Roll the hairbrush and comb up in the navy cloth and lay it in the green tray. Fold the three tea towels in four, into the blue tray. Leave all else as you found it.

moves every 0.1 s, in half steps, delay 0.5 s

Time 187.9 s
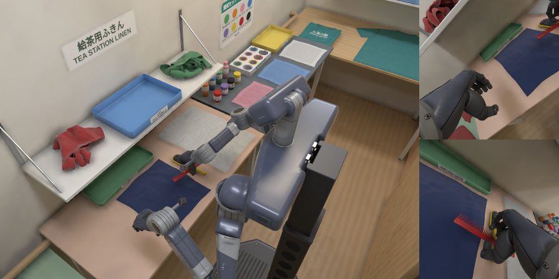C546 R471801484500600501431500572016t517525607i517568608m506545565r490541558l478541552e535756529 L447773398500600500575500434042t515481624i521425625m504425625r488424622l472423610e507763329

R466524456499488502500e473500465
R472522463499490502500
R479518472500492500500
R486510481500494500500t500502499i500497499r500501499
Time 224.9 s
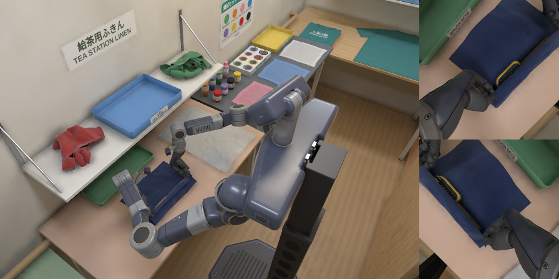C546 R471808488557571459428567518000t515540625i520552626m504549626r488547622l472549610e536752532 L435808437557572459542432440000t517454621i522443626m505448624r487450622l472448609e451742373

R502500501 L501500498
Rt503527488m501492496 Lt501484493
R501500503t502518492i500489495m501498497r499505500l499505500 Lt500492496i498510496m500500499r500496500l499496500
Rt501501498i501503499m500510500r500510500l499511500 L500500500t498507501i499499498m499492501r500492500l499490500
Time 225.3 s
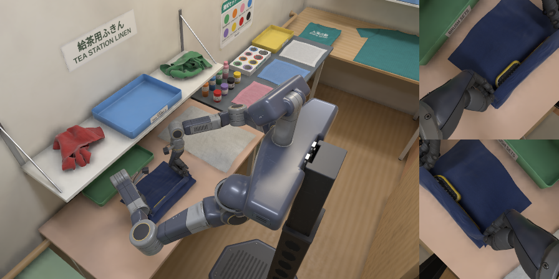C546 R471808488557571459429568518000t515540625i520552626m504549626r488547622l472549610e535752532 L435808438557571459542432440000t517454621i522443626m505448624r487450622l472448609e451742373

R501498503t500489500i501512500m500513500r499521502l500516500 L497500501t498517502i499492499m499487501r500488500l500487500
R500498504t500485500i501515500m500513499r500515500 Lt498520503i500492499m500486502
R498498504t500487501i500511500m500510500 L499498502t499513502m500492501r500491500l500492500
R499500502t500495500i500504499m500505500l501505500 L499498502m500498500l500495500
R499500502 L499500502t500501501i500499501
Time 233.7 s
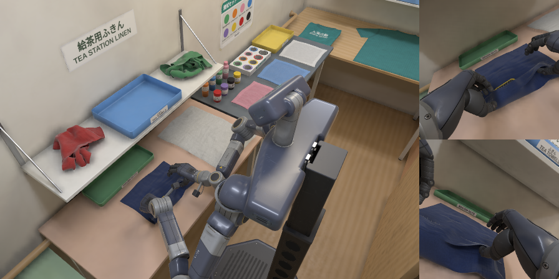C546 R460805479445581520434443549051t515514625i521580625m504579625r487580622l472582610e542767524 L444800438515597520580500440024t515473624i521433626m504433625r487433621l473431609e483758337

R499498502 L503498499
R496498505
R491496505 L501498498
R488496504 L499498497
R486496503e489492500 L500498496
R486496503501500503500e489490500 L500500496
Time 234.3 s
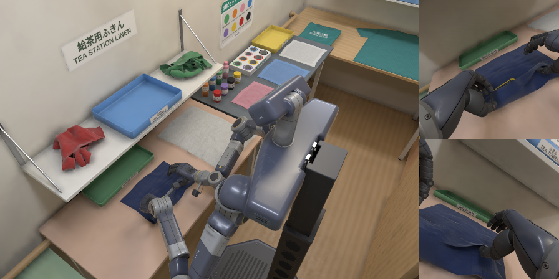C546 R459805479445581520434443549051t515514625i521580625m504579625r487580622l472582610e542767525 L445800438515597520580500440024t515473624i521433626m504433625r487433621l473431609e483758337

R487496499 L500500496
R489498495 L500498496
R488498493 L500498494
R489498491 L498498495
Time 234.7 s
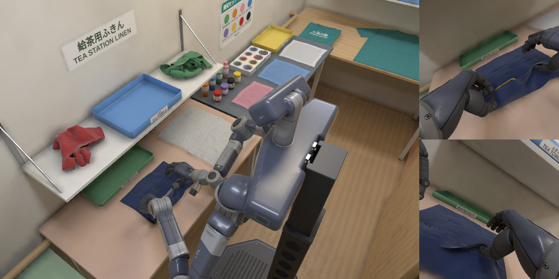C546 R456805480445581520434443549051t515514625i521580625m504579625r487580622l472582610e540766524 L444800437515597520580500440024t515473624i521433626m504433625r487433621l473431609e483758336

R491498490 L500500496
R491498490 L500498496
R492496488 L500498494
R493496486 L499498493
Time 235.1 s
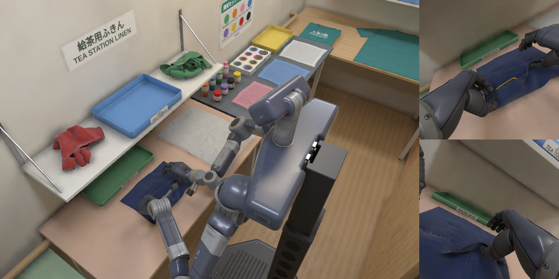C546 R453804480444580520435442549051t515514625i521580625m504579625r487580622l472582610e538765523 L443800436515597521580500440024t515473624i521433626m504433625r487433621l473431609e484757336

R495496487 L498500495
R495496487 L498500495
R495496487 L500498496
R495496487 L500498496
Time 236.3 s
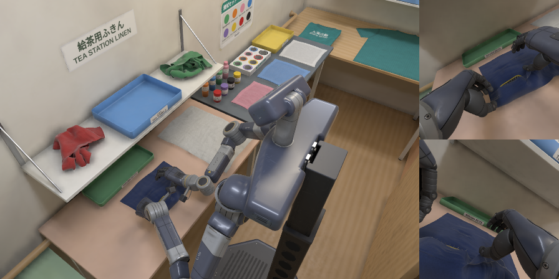C546 R446802471444580520435442549051t515514625i521580625m504579625r487580622l472582610e531765515 L441800432515597520580500440024t515473624i521433626m504433625r487433621l473431609e485755333

L502498501
L502498501
hold
hold
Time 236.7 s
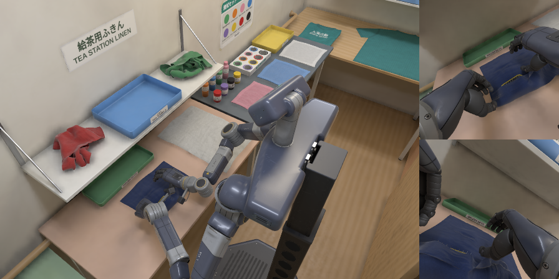C546 R445802469444580520435442549051t515514625i521580625m504579625r487580622l472582610e529765513 L441800432515597520580500440024t515473624i521433626m504433625r487433621l473431609e485755333

R507496505498498499500 Lt500505500i500495500m500495501r500495500l500495500
R511492509 L504498502502500501500
R515488515498500499500 L504498502m500496500
R518486518497500497500 L504500500501500503500
R518488518495498496500 L503500499501500503500
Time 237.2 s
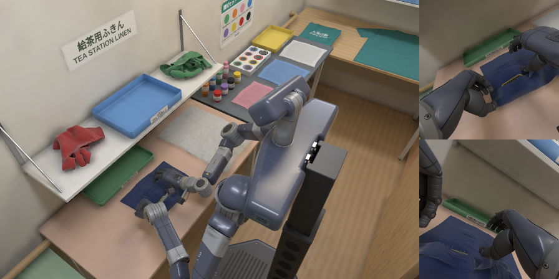C546 R445802468444580520435442549051t515514625i521580625m504579625r487580622l472582610e529765513 L441800432515597520580500440024t515473624i521433626m504433625r487433621l473431609e485755333

R520488519e515492526 L502500501501500503500
R520488519497500497500 L502500501501500503500
R520488519495500496500 L502500501503500503500
R522492520495498496500
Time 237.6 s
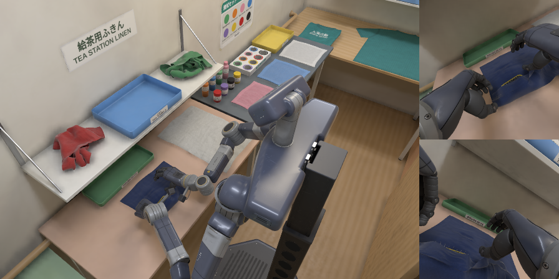C546 R447800471444581519434443550051t515514625i521580625m504579625r487580622l472582610e532765517 L441800432515597521580501440033t515477624i521429626m504429625r487429622l473426609e486755333

R522494520497498497500 L504500500501500503500
R522494520496498498500 L504500500502500505500
R522496520494498498500 L504502500505500509500
R523498518493500495500e521492522 L506504502509500515500
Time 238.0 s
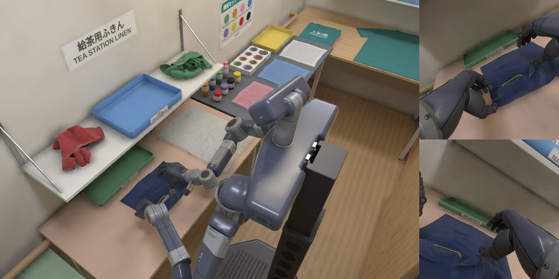C546 R451798475447583516432447551051t515514625i521580625m504579625r487580622l472582610e535764522 L441801432513597522580503440034t515477624i521428626m504428625r487428622l473426609e488756332

R523498518493500495500 L508504508511498520500
R523500518493498495500 L507504509512498522500
R525500519493498495500 L506506511511498522500e548530505
R523500518493500495500 L507508514511500522500e541524506
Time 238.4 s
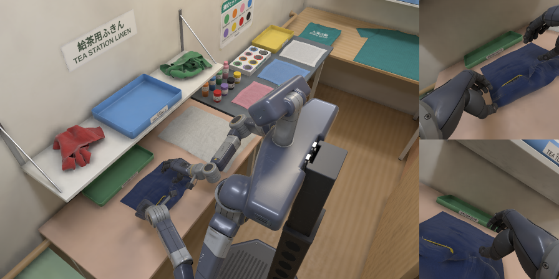C546 R455796479448585512430450551051t515514625i521580625m504579625r487580622l472582610e541763527 L440801432510596524580507440034t515477624i521428626m504428625r487428622l473426609e491758332

R522500515493500495500 L509510515512500522500e541522506
R521500511493498495500 L506512511512498524500e542522509
R518500509493498495500 L504512510511498522500e525508502
R514502508495500496500 L505514509509498519500e502494494
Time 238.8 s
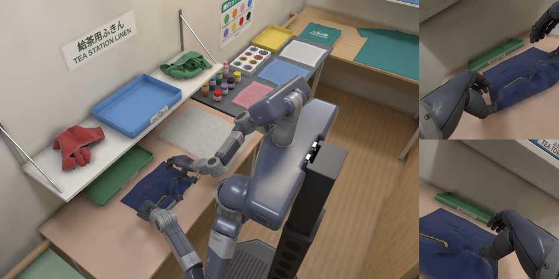C546 R460797482451587507428455553051t515514625i521580625m504579625r487580622l472582610e547762532 L441802433495594533578524442034t515477624i521428626m504428625r487428622l473426609e502765332

R511502505497500497500 L504518506508498516500e494490493
R510500502497500497500 L502518505507500514500e494496498
R508500501497500497500 L502518505506500511500e496500500
R506500502 L505518504507500509500e497502503
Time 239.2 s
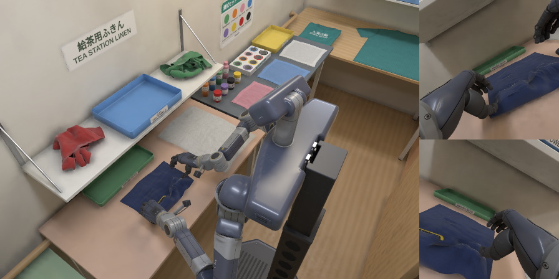C546 R465797486455589502426462555051t515514625i521580625m504579625r487580622l472582610e552761535 L441805437478588541572544446034t515477624i521428626m504428625r487428622l473426609e510768333

R504500502498500499500 L505512504506500507500e499502502
R504500500 L504508502502500505500e499502502
Le497500501
hold
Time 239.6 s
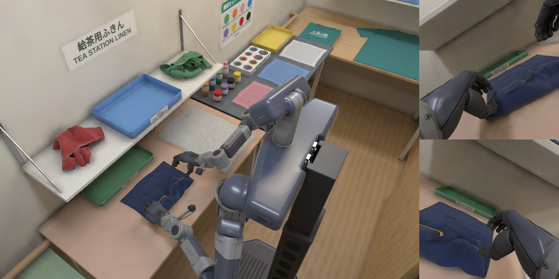C546 R467797486457591499425465556051t515514625i521580625m504579625r487580622l472582610e554760536 L441809438468583546568554449034t515477624i521428626m504428625r487428622l473426609e509767332

hold
hold
L500498500
L497500503e485498500
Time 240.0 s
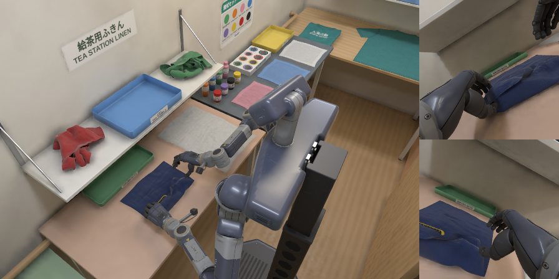C546 R467798486458591499425466556051t515514625i521580625m504579625r487580622l472582610e555760537 L442811439465581548565557451034t515477624i521428626m504428625r487428622l473426609e509768333

L496502505e477494499
L494500504e476494501
L494498504500498500500e478494502
L495498502e476492501
L497494501e476488496
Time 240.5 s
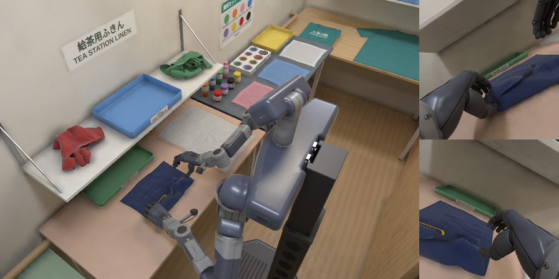C546 R467798486458591499425466556051t515514625i521580625m504579625r487580622l472582610e555760536 L441811439465581548565557451034t515477624i521428626m504428625r487428622l473426609e508767333

L499490502e476486496
L502488501e480486496
L502488501
L502488501
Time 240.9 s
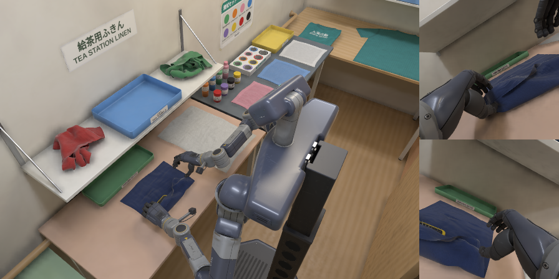C546 R467798486458591499425466556051t515514625i521580625m504579625r487580622l472582610e555760536 L440811440465581548566557451034t515477624i521428626m504428625r487428622l473426609e503766333

L499488502
L499490502
L500490500
L500490500
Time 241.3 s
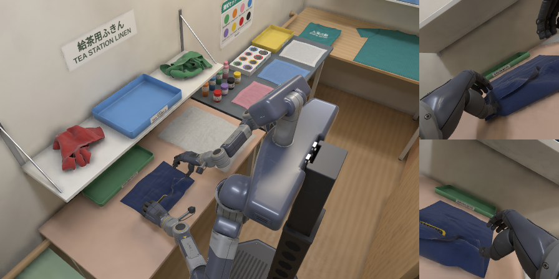C546 R467798486458591499425466556051t515514625i521580625m504579625r487580622l472582610e555760537 L439809440465581548566557451034t515477624i521428626m504428625r487428622l473426609e499763332

L502490501
L502492501
hold
hold
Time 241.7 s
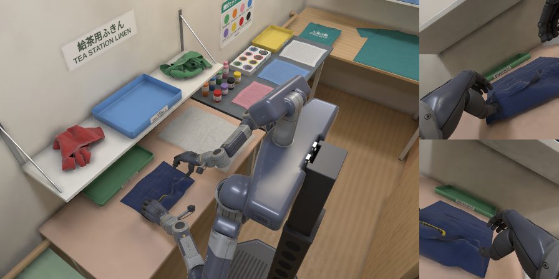C546 R467798486458591499425466556051t515514625i521580625m504579625r487580622l472582610e555760537 L439807441465581548566557451034t515477624i521428626m504428625r487428622l473426609e497761331

hold
hold
Lt500494500i500506500m500505500r500505500l500504500
hold
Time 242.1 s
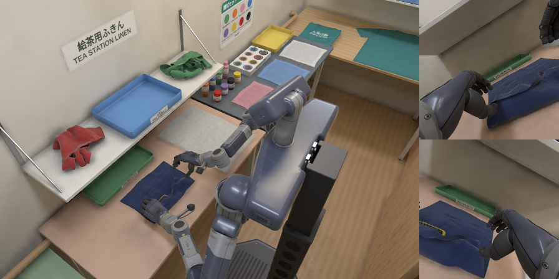C546 R467798486458591499425466556051t515514625i521580625m504579625r487580622l472582610e555760537 L439806441465581548566557451034t515477624i521428626m504428625r487428622l473426609e495760331

L503500499t500494500i500507500m500505500r500505500l500504500
Lt500495500i500507500m500505500r500505500l500505500
L503500499t500496500i500507500m500505500r500505500l500505500
L504500500t500496500i500507499m500505500r500505500l500505500
Lt500496500i500507499m500505500r500505500l500506500
L503500499t500496500i500506500m500505500r500505500l500506500
Lt500496500i500504500m500505500r500505500l500506500
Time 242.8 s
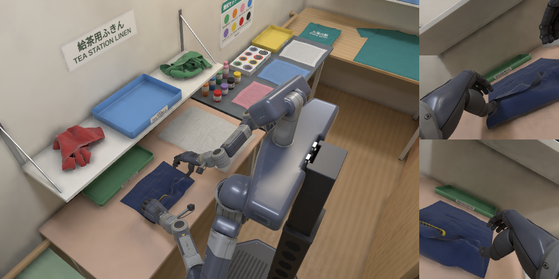C546 R467798486458591499425466556051t515514625i521580625m504579625r487580622l472582610e555760537 L439806441465581548566557451020t515470624i521437626m504435625r487435622l472431609e496760331

L503502499t500495500i500505500m500505500r500505500l500506500
Lt500495500i500505499m500505500r500505500l500506500
L504500500t500495500i500505499m500505500r500505500l500506500
L504500500500502500500t500494500i499505499m500505500r500505500l500506500
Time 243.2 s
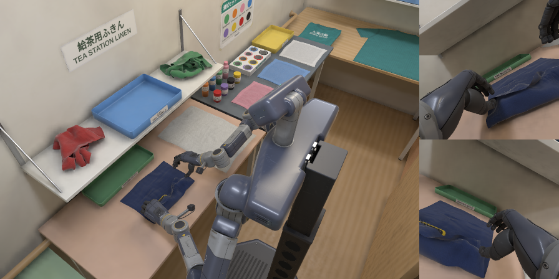C546 R467798486458591499425466556051t515514625i521580625m504579625r487580622l472582610e555760537 L439806441465581548566557451007t515466624i521445625m504441625r487441622l472439609e496760331

L503498499t500492500m500506500r500506500
Lt500492499
Lt501490497i499506498m500502499
Lt502478492i499512495m501506497l501501500
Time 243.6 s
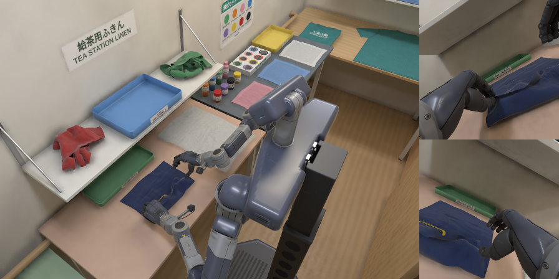C546 R467798486458591499425466556051t515514625i521580625m504579625r487580622l472582610e555760537 L439807441465581548566557451000t515462625i522449626m504448625r487448622l472446610e497761331

Lt503468487i498516493m501509495
Lt504467486i498517492
hold
L500498500499500497500t504471487
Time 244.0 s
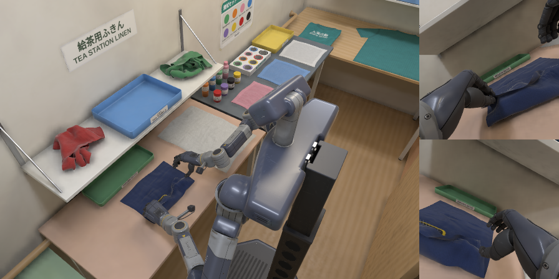C546 R467798486458591499425466556051t515514625i521580625m504579625r487580622l472582610e555760537 L439806440465581548565557451000t514461626i521449626m504451626r487453622l472450610e497760331

L497498503498500495500
L493498506493498491500
L488496508490498487500
L485496509488500487500
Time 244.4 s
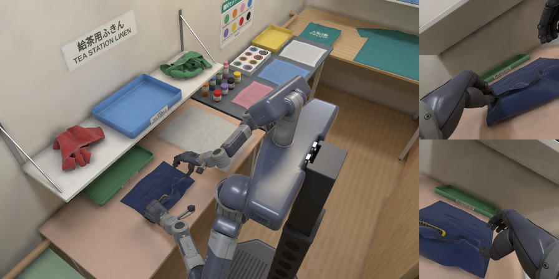C546 R467798486458591499425466556051t515514625i521580625m504579625r487580622l472582610e555760537 L439806440465581548565557451000t513456625i522450625m502452626r487454622l473451610e497760331

L485496509487500484500
L488496508487500484500
L487496510487500484500
L487500510487500484500
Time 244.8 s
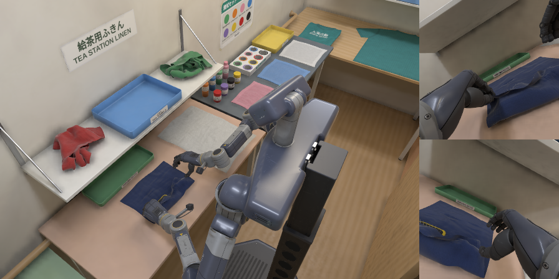C546 R467798486458591499425466556051t515514625i521580625m504579625r487580622l472582610e555760537 L438806441470584545569552449000t513456625i521450625m502452626r487454622l473451610e485753332

L487502510486500481500
L488502508486500481500
L488504508487498484500
L491506507489498485500e462440556
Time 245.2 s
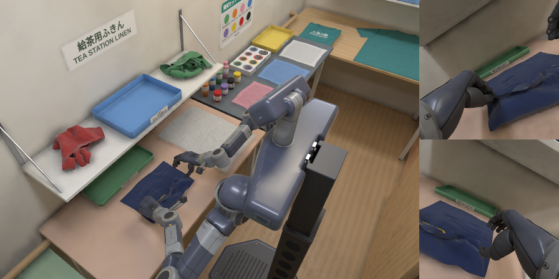C546 R467798486458591499425466556051t515514625i521580625m504579625r487580622l472582610e555760536 L435806443481591537574538445000t513455625i521450626m502452626r487454622l473451610e468738338

L491506505490500487500e470442552
L494504504493500491500
L497504503494500493500
hold
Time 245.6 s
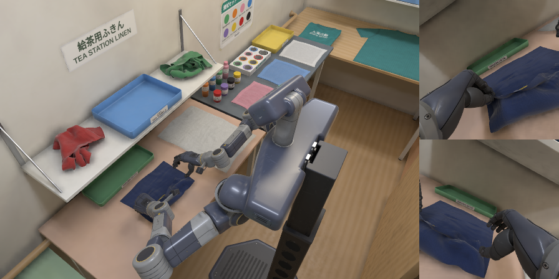C546 R467798486458591499425466556051t515514625i521580625m504579625r487580622l472582610e555760536 L432807445494596527578521441000t513455625i521450626m502452626r487454622l473451610e457723349

L500500500498500499500
hold
hold
hold
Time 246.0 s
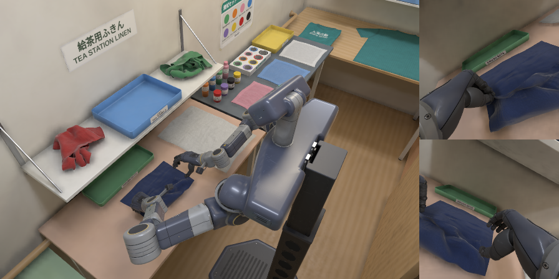C546 R467798486458591499425466556051t515514625i521580625m504579625r487580622l472582610e555761537 L430809446503598521580510441000t513455625i521450626m502452626r487454622l473451610e452713358

hold
L502500501497500497500
L499502502496500494500
L495506502493500491500
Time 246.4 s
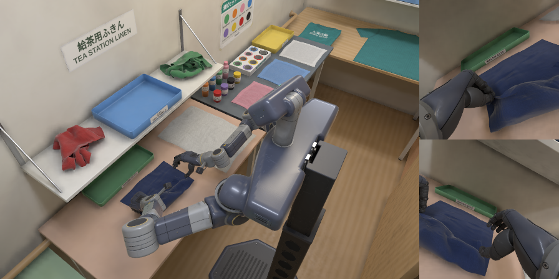C546 R467798486458591499425466556051t515514625i521580625m504579625r487580622l472582610e555761537 L430809446504598519580509441000t513455625i521450626m502452626r487454622l473451610e452713359

L492506503490500487500
L491506505488502487500
L491506505490500487500e493454575
L492506503490500487500e497468566
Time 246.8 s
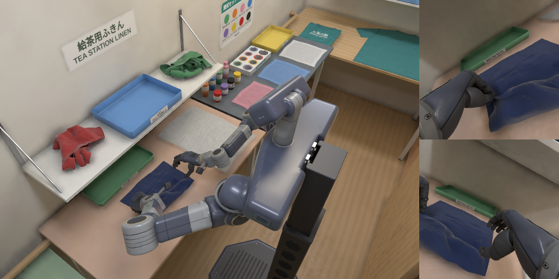C546 R467798486458591499425466556051t515514625i521580625m504579625r487580622l472582610e555761537 L430809446506598518580506441000t513455625i521450626m502452626r487454622l473451610e451710361

L492506503490500487500e499478556
L490504504491500490500e500488543
L493502506493500491500e498498525
L497502503494500493500
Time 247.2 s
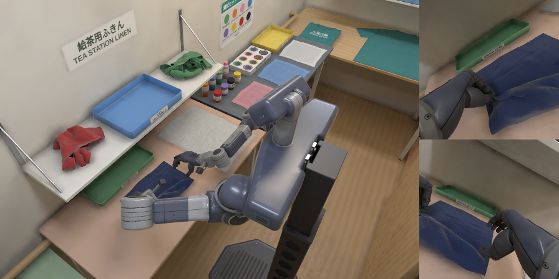C546 R467798486458591499425466556051t515514625i521580625m504579625r487580622l472582610e555760536 L428812447517598509580491440000t513455624i521450626m502452626r487454622l473451610e449700376

L501502503496500494500
hold
hold
hold
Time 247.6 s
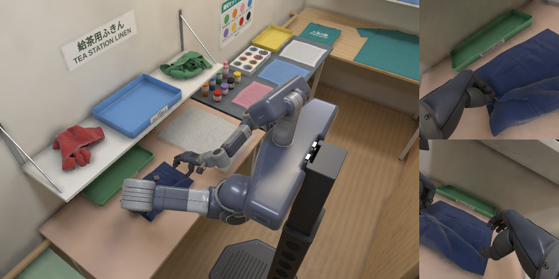C546 R467798486458591499425466556051t515514625i521580625m504579625r487580622l472582610e555760536 L426813448525597503579482441000t513454624i521449626m502451626r487454622l473451610e449697384

hold
hold
L500500500t505477490i498515494m503507496r500498500l499498500
L499498502t503493496i500500499m502498498r500490501l498492501e498514490
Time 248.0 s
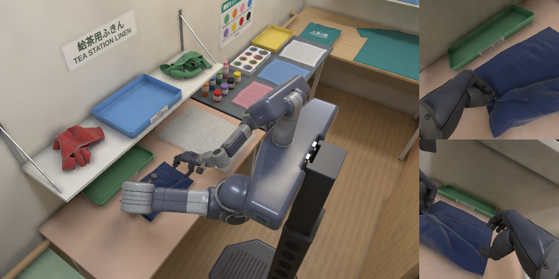C546 R467798486458591499425466556051t515514625i521580625m504579625r487580622l472582610e555760536 L426813448527596502578479441000t513454624i521449626m502451626r487454622l473451610e448699383

L497498503t503512500i501490500m501490499r500486500l498484501e497520481
L497498503t504515500i501486500m500487500r500485500l500484500e497520486
L497498503t503519500i501484499m501486499r501492499l501491499e498516488
L497496501t500512500i500491499r500493500l501494499e498516488
L497496501t500505500m501496500e498514488
L498498504i500501500e498518490
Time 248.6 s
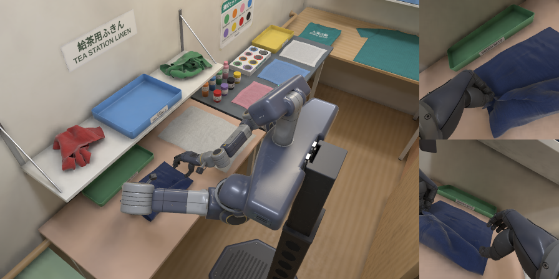C546 R467798486458591499425466556051t515514625i521580625m504579625r487580622l472582610e555760536 L425813448527596502578479441000t512456624i520448626m503448626r487448622l471446610e448701381

Lt500499500e498514495
Lr500499500
hold
hold
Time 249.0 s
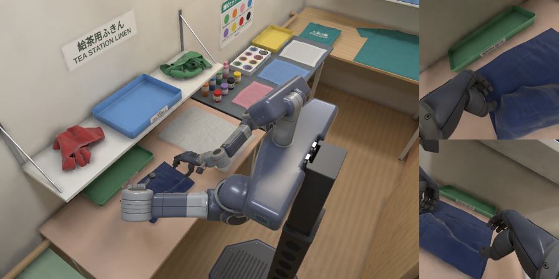C546 R467797486458591499425466556051t515514625i521580625m504579625r487580622l472582610e555760537 L424812449527596502578479441027t515474624i521432625m504433625r487434622l472432609e448704378

L500492500500500504500t500508500i500491500m500491500r500491500l501491500e500502494
L496486500503500508500t500517500i500483500m500485500r500485500l500483500e502498490
L497478501508500512500t500524500i500477500m500478500r500478500l500481499e504494484
L502472501511500515500t500522500i500479500m500481500r500482500l501484497e507502468
L509470499515500515500m500485500r500486499e509522446
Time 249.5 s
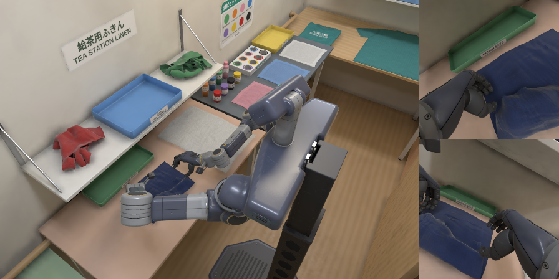C546 R467798486458591499425466556051t515514625i521580625m504579625r487580622l472582610e555760536 L423813449527596502578479441025t515473624i521433625m504433625r487432622l472431609e447705377

L517474496517500516500l500495498e514540430
L522476494515500515500l500497499e518554430
L524476495515500515500e523560434
L528480496515502515500l500498500
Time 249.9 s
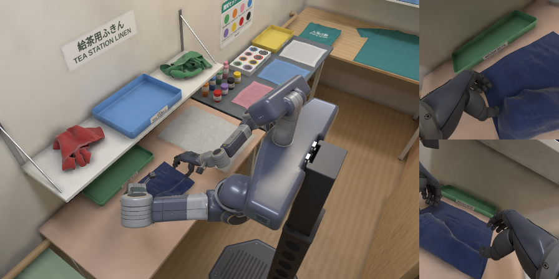C546 R467798486458591499425466556051t515514625i521580625m504579625r487580622l472582610e555760536 L422809450520598506579487441065t515493625i521413626m504414626r487413622l472412609e449704372

L531484498515502515500l500499499
L532488496516500513500
L532492496514500512500
L536494497514502512500l499497499
